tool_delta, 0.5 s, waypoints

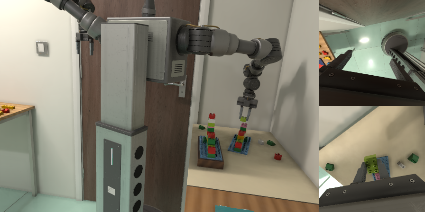R 530 388 1378, -8 100 -2, 90 6 -43, 30. L -464 71 1541, 0 100 0, 84 0 -55, 110. Base. Camera 496, 1 24 97, 100 -6 0

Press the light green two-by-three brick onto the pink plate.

R415515476510490499471 L500500500 B500500500
